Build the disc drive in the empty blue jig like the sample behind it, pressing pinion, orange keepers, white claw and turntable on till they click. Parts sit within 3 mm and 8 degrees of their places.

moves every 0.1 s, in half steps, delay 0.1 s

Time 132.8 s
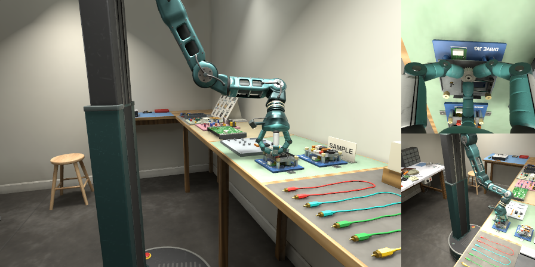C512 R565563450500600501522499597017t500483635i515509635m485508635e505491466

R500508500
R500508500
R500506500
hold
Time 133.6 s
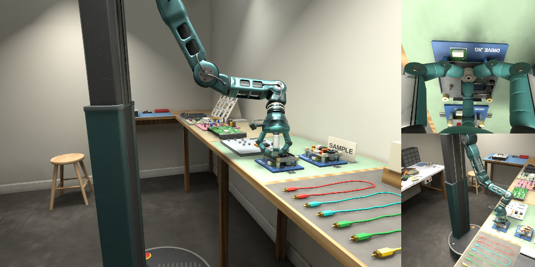C512 R566564450500600500523500597017t500483635i515509635m485508635e506491466

Rt500499500i501500500m499500500
hold
Rt500498500i501501500m498501500
Rt500497500i502501500m497501501
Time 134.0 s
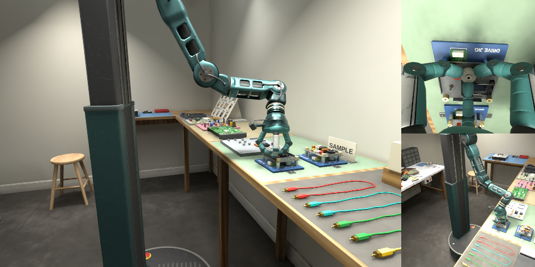C512 R565564450500600500523500597020t500482635i517510636m485509635e506491466

Rt500496500i503502500m496502501
Rt500496500m496502502
Rt500498500i501501500m495503502
hold
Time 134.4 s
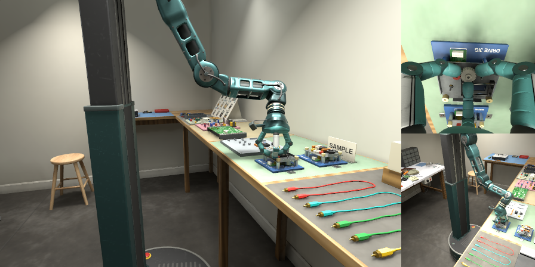C512 R565564450500600500522500597025t500478635i519511636m483510634e506491466

Rt500501500
R502498500m496502502
R502492500m496502503
R500486500
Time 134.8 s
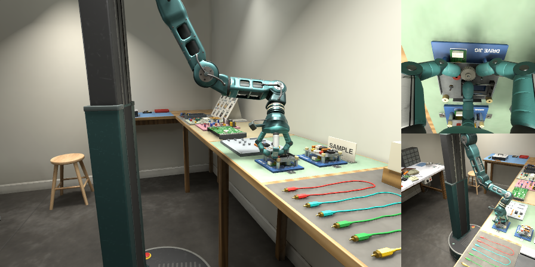C512 R565564450500600500522500597027t500478635i520511636m481511634e506491466

R500482500m499500501
R498486500t500499501m501499500
Rt500498501i501500500
hold
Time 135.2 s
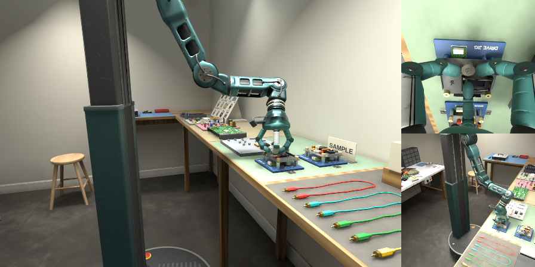C512 R566561450500600500522500597029t500478635i520511636m479512637e505491466

hold
R508492514500486500500t500502501i498499501m502499500
R513484529500468500500t500505501i496498501m504497500
R517484542500454500500t500505500i496498500
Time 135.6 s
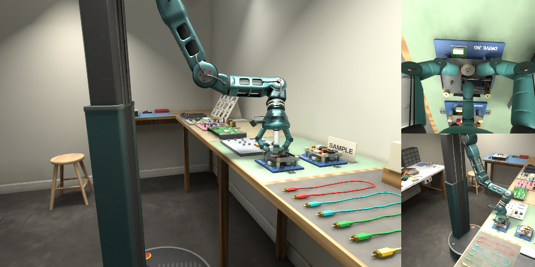C512 R566561451500600500519500598029t500477636i520511636m480511637e505491466

R517490548500448500500t500504500i495497500m504497500
R521494553500444500500t500504500i496497500m504498500
R523496553500442500500t500499499i499499499m501499499
R521496551500442500500t500502498i496498497m504498497
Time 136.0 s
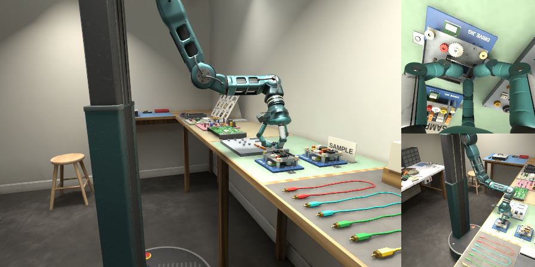C512 R570558460499600500484500599018t500483637i515508637m485509637e502492470

R521498551500442498500t500500499i499499499m501499499
R521498551502444498500t500503499i496498498m504498498
R521500551502444500500t500505498i494497497m506497497
R521500551500444500500t500506497i493496495m507496496
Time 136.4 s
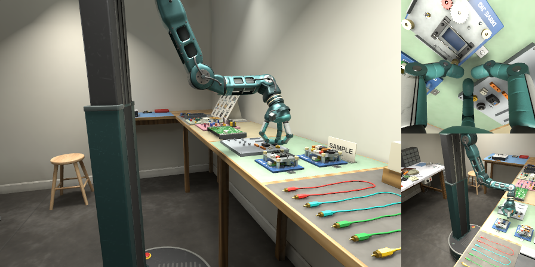C512 R574558470500600500446500584013t500484635i512507635m488507635e501493472

R521502551500444498500t500500502i503501503m498501503
R521502551502444498500t500497503i505503504
R521502551502442500500
R521502551500442500500
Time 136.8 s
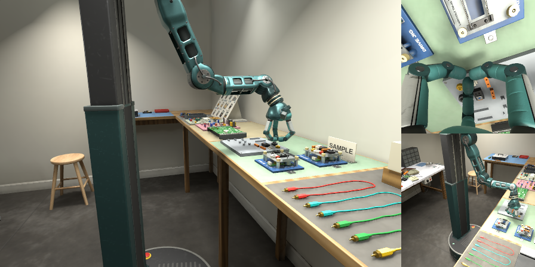C512 R578558481500600500417500557009t500487636i511506635m489506635e501492474

R521504551500444498500
R521508551500444498500
R519510548502444500500
R517514542502452500500
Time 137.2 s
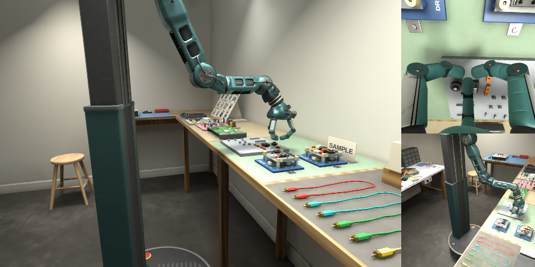C512 R583559491500600499402500519012t500485636i513507636m488507637e503491476

R515514531500464498500
R507512518500480500500
hold
R500500500
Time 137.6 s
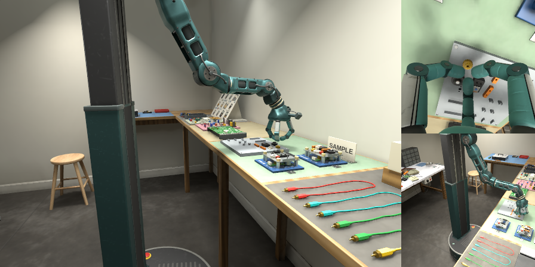C512 R586562498500600499400500492013t500485636i513507636m488507637e507489478

hold
R498502500
R498516500
R498530498
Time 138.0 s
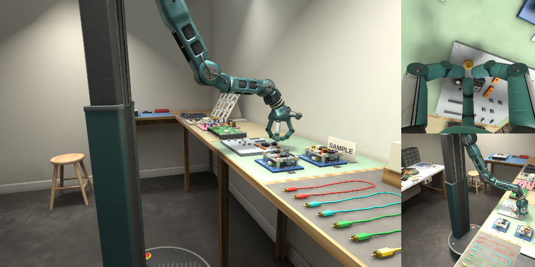C512 R585562498500600500400500492013t500485636i513507636m488507637e507489478

R498532498502500498500
R498526500
hold
R500504500
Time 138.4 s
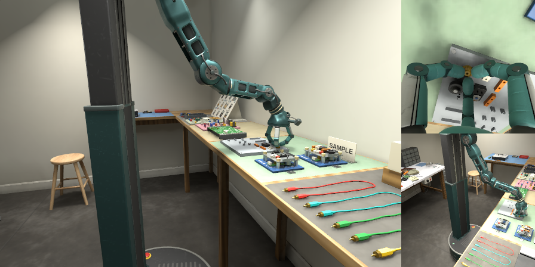C512 R585568498500600501400500492013t500485636i513507636m488507637e508489478

hold
hold
Rt500505500i496498500m505497500
hold
Rt500505500i496497500
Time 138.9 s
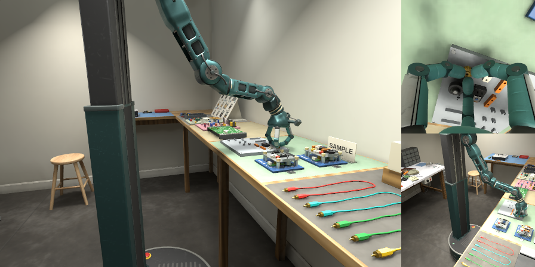C512 R585568498500600501400500492008t500487636i511507637m490506637e508489478

Ri496497500
Rt500501499i498499499m502499498
Rt500503497i495497496m505497496
hold
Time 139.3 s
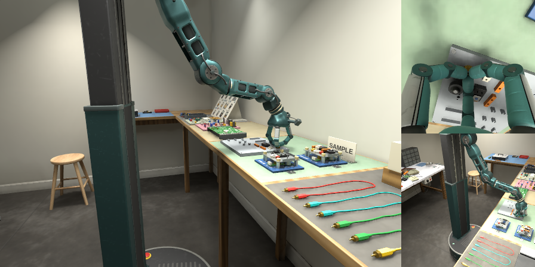C512 R585568498501600501400501492004t500489637i509505637m491505637e508489478

Rt500504497i495497495m506496495
Ri494497495m507496495
Rt500505497i493496495
Rt500505496i493496494m508495494
R500494500t500506496i492495494
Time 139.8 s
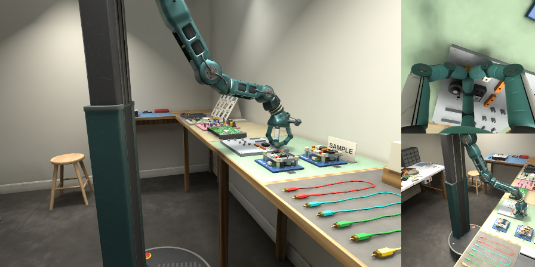C512 R585568498500600501400501492004t500489636i509505637m491505637e508489478

R498482500i492495493m509495493
R493472497
R485470493
R478474490
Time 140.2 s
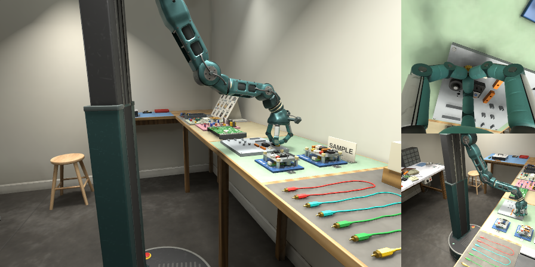C512 R585565498501600501400501492004t500489636i509505637m492505637e506490477

R474480489
R470484488
R468488486
R468494486
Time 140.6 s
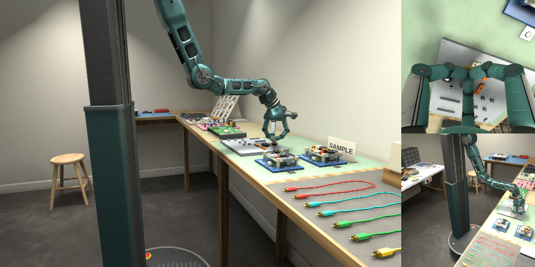C512 R579560496501600501400501492004t500489636i509505637m492505637e499493475

R468498486
R466502486
R466506486
R468510486
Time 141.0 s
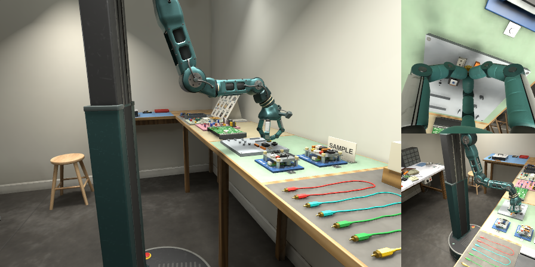C512 R573560493501600501400501492004t500489636i509505637m492505637e492495472

R470514486
R472518487
R476524489
R483528493
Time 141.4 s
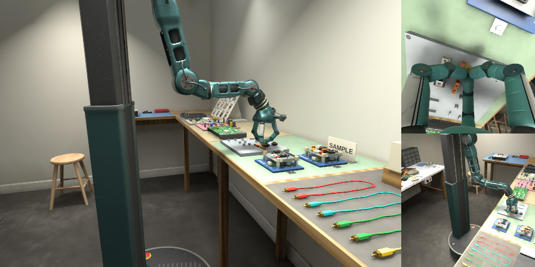C512 R566562490501600501400501492004t500489636i509505637m492505637e485497470

R491530496
R496524497
R498512500
hold
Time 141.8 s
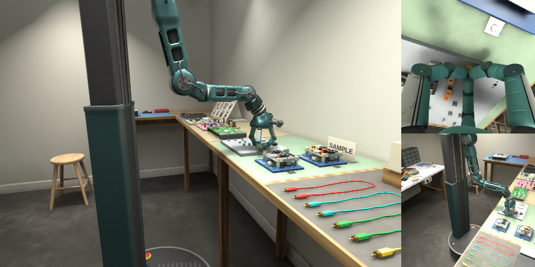C512 R564568489500600501400500492004t500489636i509505637m492505637e484497470

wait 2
Rt500503498i495497497m505497497
Rt500500501i499500500m501500500
Rt500499500i501501500m499500500
Rt500498500i502501500m498501500
R500502500t500497500i503502500m497502500
Rt500496500i503502500m496503500
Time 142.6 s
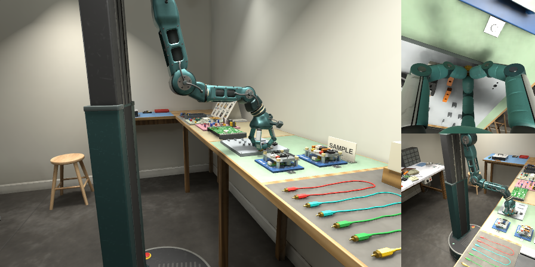C512 R564568489500600501400500492007t500488637i511506637m491505637e484497470

Rt500492500i506504500m493504500
Rt500491500
Rt500495500
Rt500499500
